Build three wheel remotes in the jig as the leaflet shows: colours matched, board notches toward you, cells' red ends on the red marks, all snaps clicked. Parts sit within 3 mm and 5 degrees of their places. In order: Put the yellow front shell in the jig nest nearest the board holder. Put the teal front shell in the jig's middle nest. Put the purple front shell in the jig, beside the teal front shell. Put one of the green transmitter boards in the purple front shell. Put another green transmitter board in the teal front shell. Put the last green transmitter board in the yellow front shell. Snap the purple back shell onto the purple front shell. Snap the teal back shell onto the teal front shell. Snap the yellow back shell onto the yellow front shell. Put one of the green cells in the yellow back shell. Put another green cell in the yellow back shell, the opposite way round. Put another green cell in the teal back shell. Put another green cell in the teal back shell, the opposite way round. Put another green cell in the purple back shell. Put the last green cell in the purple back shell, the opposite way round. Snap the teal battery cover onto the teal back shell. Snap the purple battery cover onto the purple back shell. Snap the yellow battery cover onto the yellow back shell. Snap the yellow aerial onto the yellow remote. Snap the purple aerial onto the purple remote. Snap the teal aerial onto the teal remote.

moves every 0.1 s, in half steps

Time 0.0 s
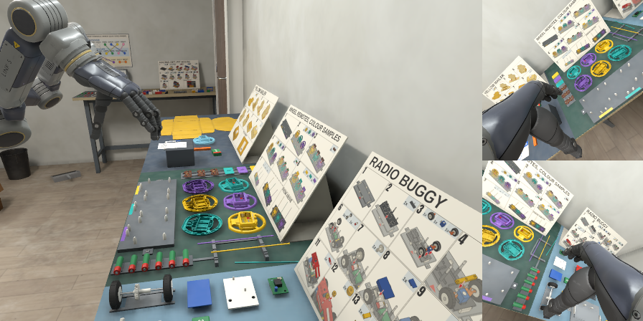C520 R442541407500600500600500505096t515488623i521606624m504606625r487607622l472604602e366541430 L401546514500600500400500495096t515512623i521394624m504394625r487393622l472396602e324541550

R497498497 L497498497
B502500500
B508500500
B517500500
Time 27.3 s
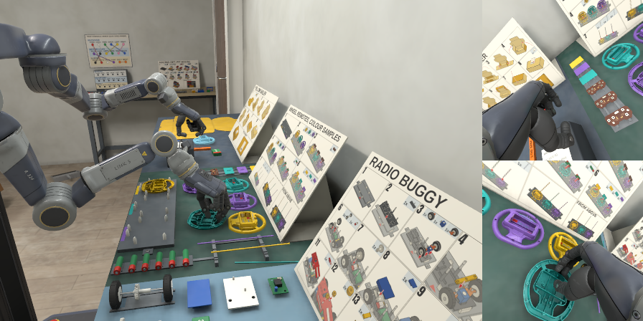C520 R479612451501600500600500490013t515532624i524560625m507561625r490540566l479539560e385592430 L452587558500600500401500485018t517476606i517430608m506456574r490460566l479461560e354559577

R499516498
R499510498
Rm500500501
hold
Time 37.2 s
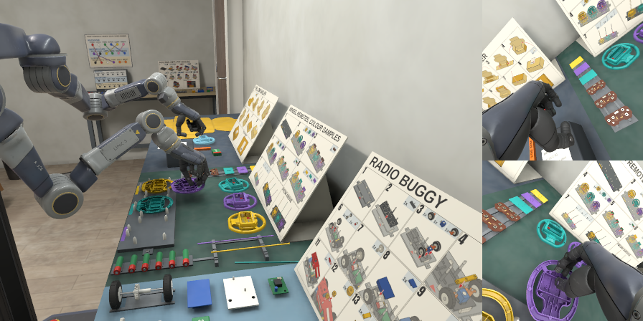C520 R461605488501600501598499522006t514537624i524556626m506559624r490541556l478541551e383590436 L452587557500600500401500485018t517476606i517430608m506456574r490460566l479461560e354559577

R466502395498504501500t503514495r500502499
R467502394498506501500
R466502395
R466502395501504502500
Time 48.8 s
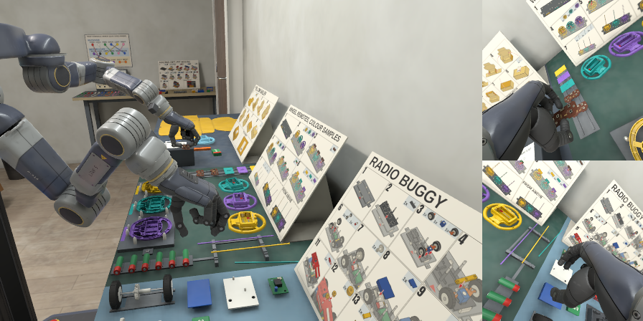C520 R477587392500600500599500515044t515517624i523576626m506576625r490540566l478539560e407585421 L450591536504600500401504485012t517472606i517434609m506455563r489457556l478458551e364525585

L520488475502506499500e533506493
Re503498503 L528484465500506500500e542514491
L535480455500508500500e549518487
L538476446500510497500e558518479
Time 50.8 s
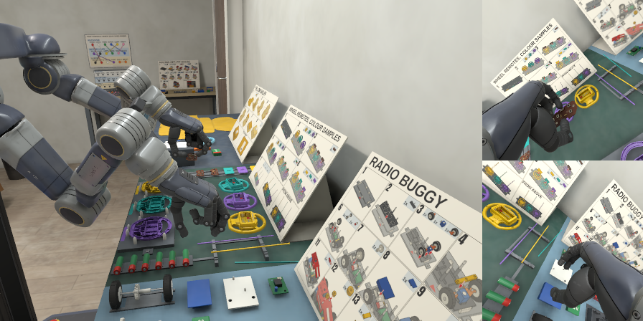C520 R477587392500600500599500515044t515517624i523576626m506576625r490540566l478539560e407585422 L466573453511599501401511495012t517472606i517435609m506455563r489457556l478458551e415563518

L442536442500490497500e462558425
L439542450500490497500e453556435
L437544460500492497500e447552448
L440542470500492497500e448548460
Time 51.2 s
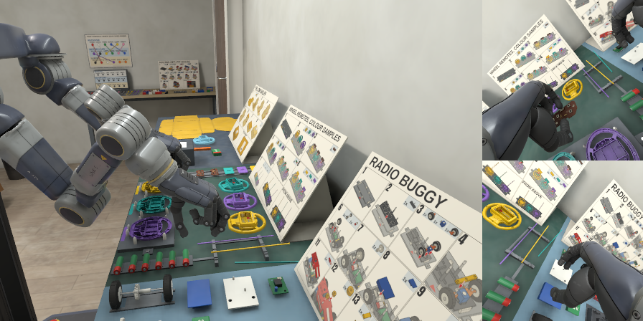C520 R477587392500600500599500515044t515517624i523576626m506576625r490540566l478539560e407585422 L453582442512599502401512489012t517472606i517435609m506455563r489457556l478458551e405575503

L446536480500492497500e453540472
L454532486500494497500e458532481
L461526491e466524487
L469520495500498500500e474518491
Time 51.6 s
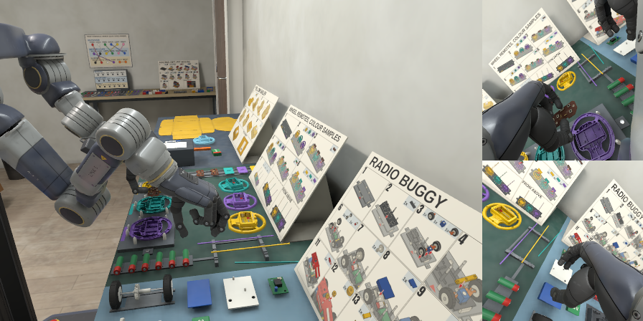C520 R477587392500600500599500515044t515517624i523576626m506576625r490540566l478539560e407585422 L443589438514599502402514484012t517472606i517435609m506455563r489457556l478458551e396582498

L479512497500496500500e482512494
L489506499
hold
hold
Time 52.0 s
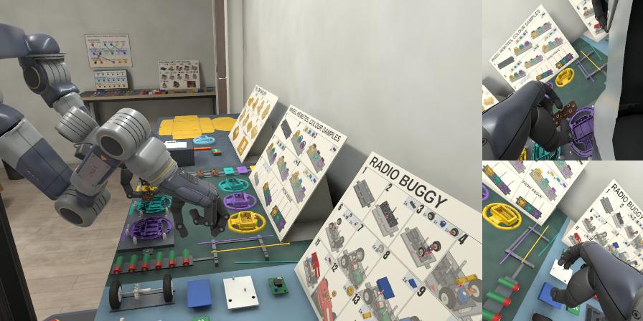C520 R477587392500600500599500515044t515517624i523576626m506576625r490540566l478539560e407585422 L441591437514599503403514483012t517472606i517435609m506455563r489457556l478458551e393584497

hold
hold
Li502509495
L497498503
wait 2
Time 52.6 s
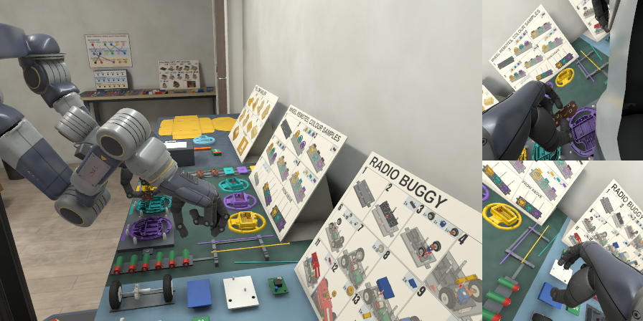C520 R477587392500600500599500515044t515517624i523576626m506576625r490540566l478539560e407585422 L441591437514599503402514483012t517472606i518435608m506455563r489457556l478458551e393584498

L497524503
L497550503
L497568503
L497574503
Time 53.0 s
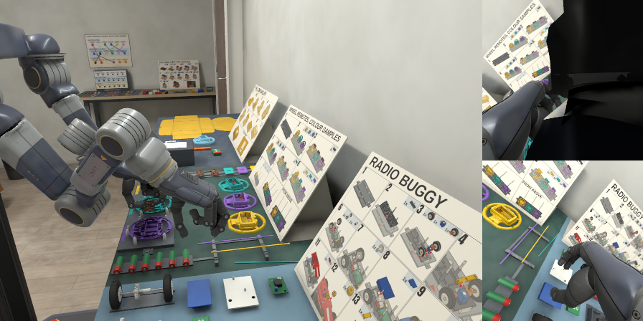C520 R477587392500600500599500515044t515517624i523576626m506576625r490540566l478539560e407585422 L440600438514599503402514483012t518472606i518435608m506455563r489457556l478458551e389587500

L496558501
L497528500
hold
hold
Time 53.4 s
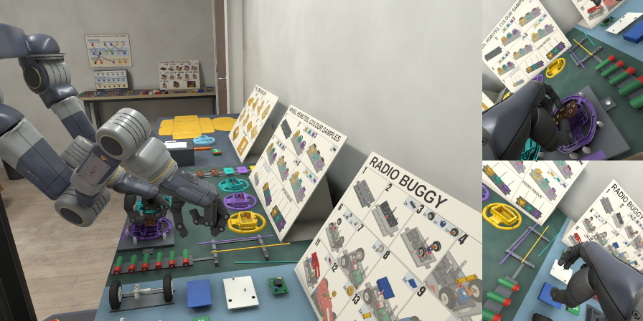C520 R477587392500600500599500515044t515517624i523576626m506576625r490540566l478539560e407585422 L440608437514599503402514483012t518472606i518435608m506455563r489457556l478458551e385589502

L498498501
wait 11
Re499502490
Re494510474
Re490512464
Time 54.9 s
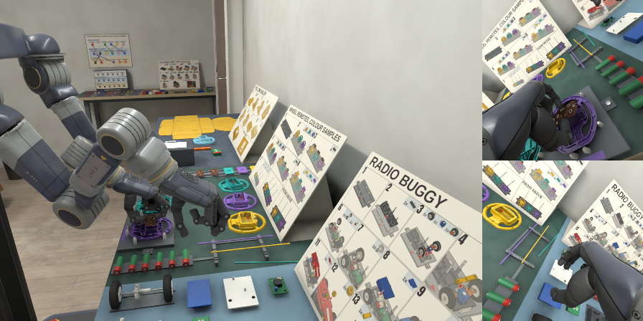C520 R477587392500600500599500515044t515517624i523576626m506576625r490540566l478539560e406586419 L440608438514599503402514483012t518472606i518435608m506455563r489457556l478458551e385589502

Re487512461
Re487510461
Re489508462
Re491506468
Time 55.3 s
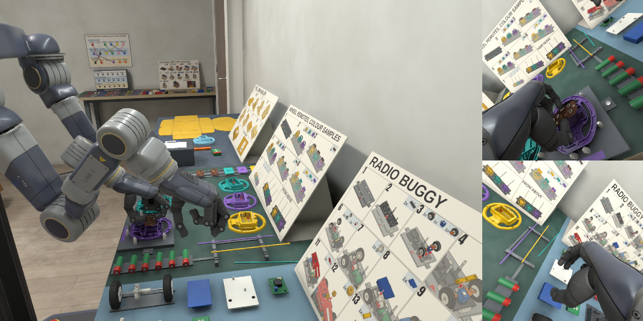C520 R477587392500600500599500515044t515517624i523576626m506576625r490540566l478539560e404589411 L440608437514599503402514483012t518472606i518435608m506455563r489457556l478458551e385589502

hold
hold
hold
R484490485 L498508501
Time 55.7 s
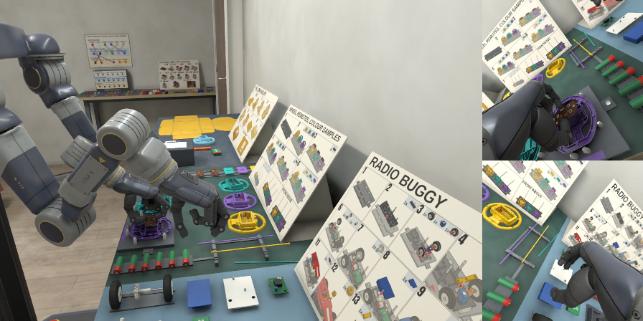C520 R477587392500600500599500515044t515517624i523576626m506576625r490540566l478539560e403589409 L440608437514599503402514483012t518472606i518435608m506455563r489457556l478458551e385589502

R469480466 L498516501
R456472448 L497512503t500495499
R448468439
R448468439
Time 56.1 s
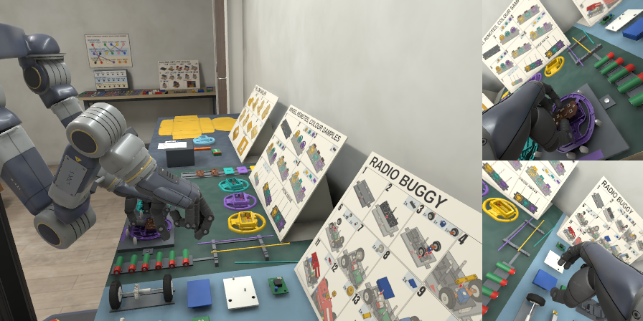C520 R469582382501600500599499515044t515517624i523576626m506576625r490540566l478539560e404588405 L440611438514599503403514483012t518472607i518435608m506455563r489457556l478458551e384590503

R452472444 L498500501500502500500
R462476456
R473482468e500496460
R484490485e491500465
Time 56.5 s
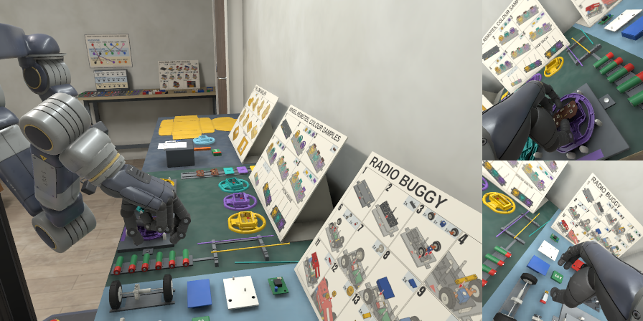C520 R461577371501600500599499515044t515517624i523576626m506576625r490540566l478539560e406587398 L440611438514599503402514484012t518472607i518435608m506455563r489457556l478458551e384590503

Re494500484
R497498503500498500500
hold
hold
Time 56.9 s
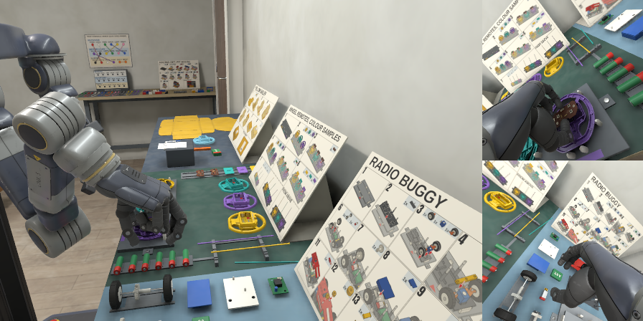C520 R460577371500600500599500516044t515517624i523576626m506576625r490540566l478539560e406587396 L440611438514599503402514484012t518472607i518435608m506455563r489457556l478458551e384590503

hold
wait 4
L498498501507500499500
L498498501513502500500
R498498501 L498498501517504499500
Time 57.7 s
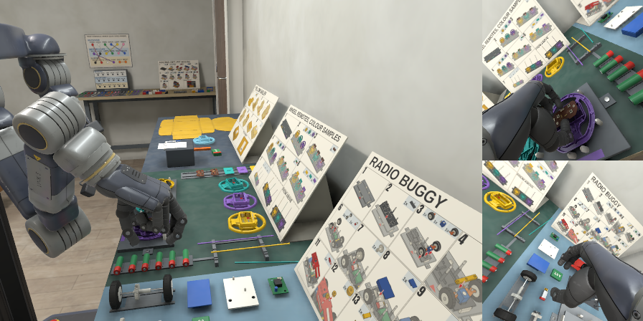C520 R460577371500600500599500516044t515517624i523576626m506576625r490540566l478539560e406587396 L440611438514599507402515485012t518472607i518435608m506455563r489457556l478458551e386589502

L498500501517504499500
L498502501514502498500
L500502503510502499500
L498504501
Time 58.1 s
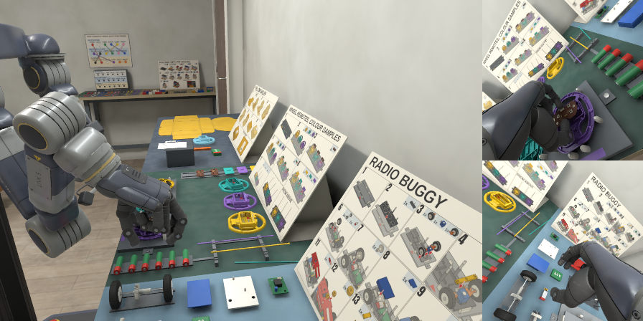C520 R461577371500600500599500516044t515517624i523576626m506576625r490540566l478539560e406587396 L441611438515597518402517489012t518472607i518435608m506455563r489457556l478458551e388588500

L497508500503500500500
L494506500
L496502498t500496498i501506497
Lt500499499i500502499
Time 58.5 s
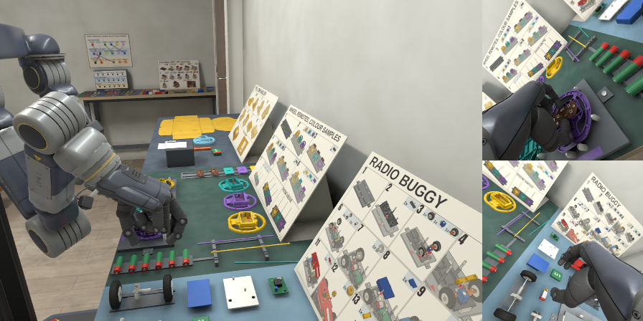C520 R460577371500600500599500516044t515517624i523576626m506576625r490540566l478539560e406587396 L440613438515597519402517489012t518472607i518435608m506455563r489457556l478458551e388588499

Lt500501500i500499500
Lt500503500i500498500
Lt500504500i500497500
Lt499504500i499496500
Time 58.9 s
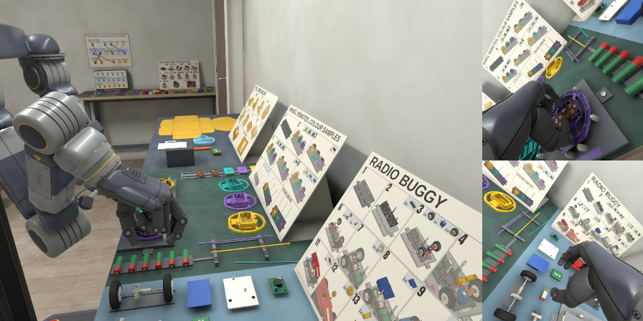C520 R461577371500600500599500516044t515517624i523576626m506576625r490540566l478539560e406587396 L440613438515597519402517489016t518475607i518433608m506455563r489457556l478458551e388588499

hold
Li500499500
hold
Lt500501501
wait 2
Rt500499500i500502500
Rt500493501i499509501m499491497
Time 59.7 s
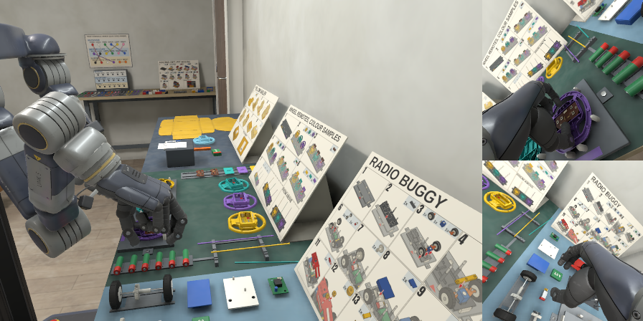C520 R460577371500600500599500516044t515517624i523576626m506576625r490540566l478539560e406587396 L440612438515597519402517489020t517477607i517430608m506455563r489457556l478458551e388588499

Rt500483501i496519501m499475480 Lt500501500
Rt501475500i495524499m500469460
Rt501478498i494519497m500481461
Ri495510497m501494476
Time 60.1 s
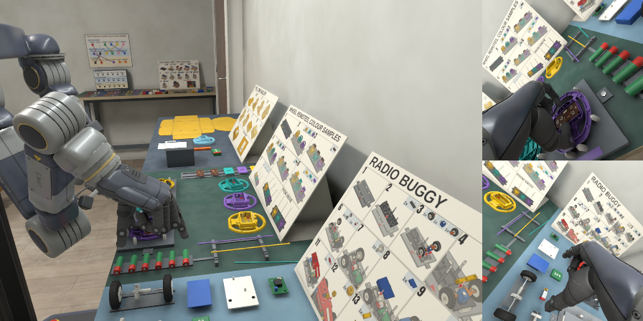C520 R460577371500600500599500516066t515492624i518602625m505544587r490540566l478539560e406587396 L440612438515597519402517489020t517478607i517430608m506455563r489457556l478458551e388588499

Rm501498491
Rm500499494
Rm500500495
Rt500508501i500492501 L497492503
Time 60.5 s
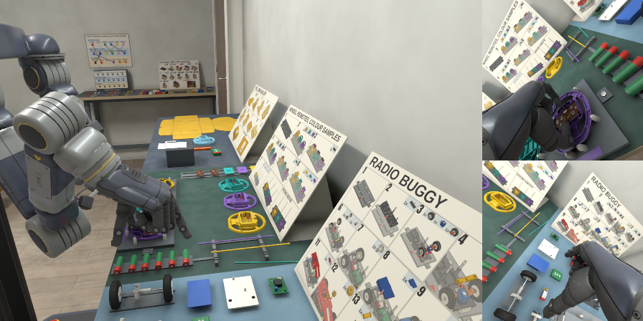C520 R460577371500600500599500516071t515488623i515605624m506543575r490540566l478539560e406587396 L440612438515597519402517489020t517478607i517430608m506455563r489457556l478458551e388588499

Rt500511501i500488501 L495478504
Rt499513501i500488501 L499466511499500498500t500499500m500501503r500501502l500501502
Rt500511497i500493498 L504460526497500500500m500501506r500501504l500501503
Rt500511490i500492489 L510464549r501503505l501502506e500504531
